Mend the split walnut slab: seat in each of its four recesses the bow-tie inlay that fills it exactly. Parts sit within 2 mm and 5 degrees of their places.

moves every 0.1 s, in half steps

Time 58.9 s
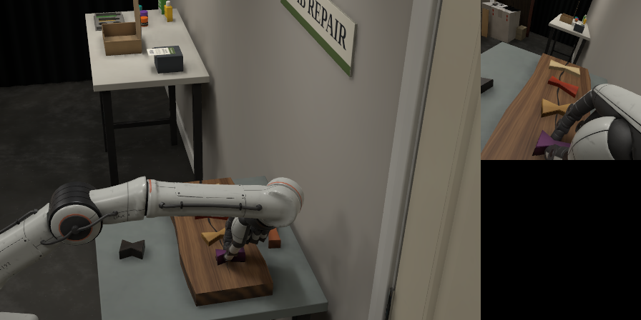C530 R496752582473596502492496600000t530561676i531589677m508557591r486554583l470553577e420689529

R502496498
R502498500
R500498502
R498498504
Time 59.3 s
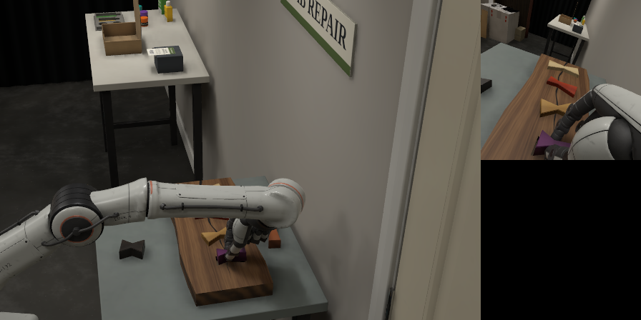C530 R496752582473596502492495600000t530562676i531589677m508557591r486554583l470553577e420690529

R496500504500500498500
R494500502
R494500500
R494500498
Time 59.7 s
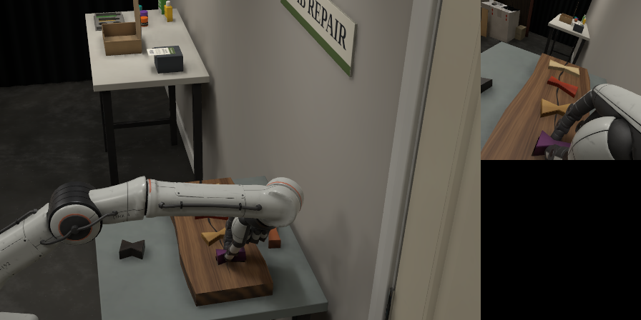C530 R496752582473596502492496600000t530562676i531589677m508557591r486554583l470553577e420689529

R498498496
R500498496
R502498498
R502498500
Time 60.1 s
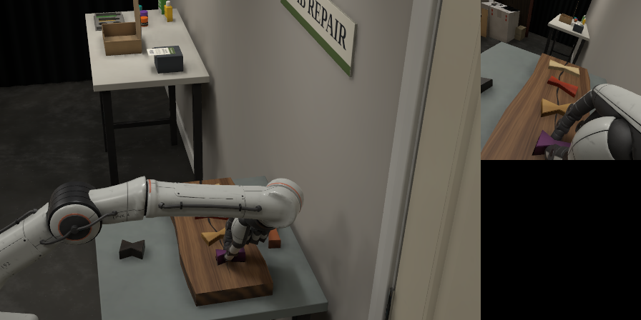C530 R496753582473596502492496600000t530562675i531590677m508557591r486554583l470553577e420689529

hold
R500500502
R498502502
R498504500
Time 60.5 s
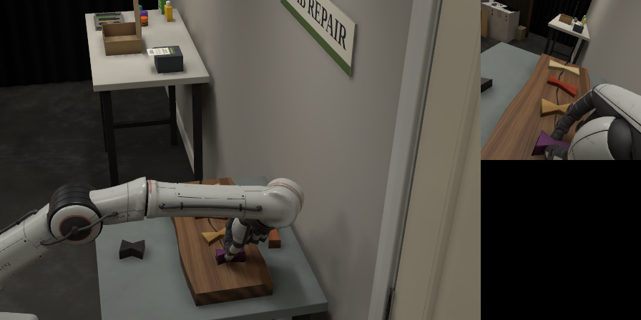C530 R496753582473596502492496600000t530562676i532590677m508557591r486554583l470553577e420689529

hold
hold
R500480502
R502460508
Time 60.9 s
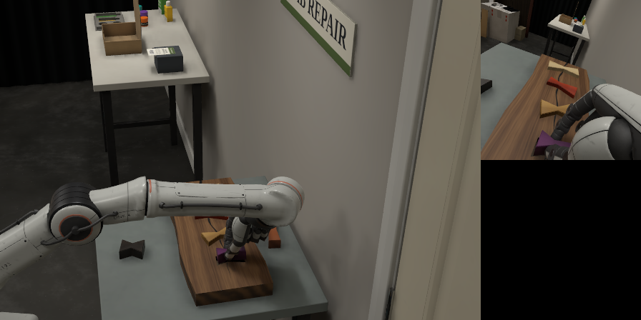C530 R496750583473596502492495600000t530562675i531590677m508557591r486554583l470553577e420690529

R506458522496502498500
R511472532494504498500
R513484532496502498500
R508490524496502498500
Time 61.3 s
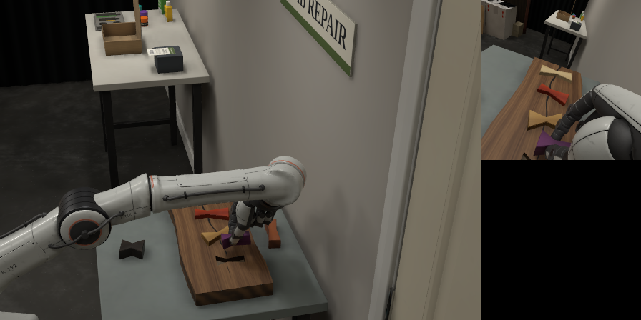C530 R499745589474597499493499600000t530562675i531590677m508557591r486554583l470553577e423695533

R504494512
hold
hold
hold
hold
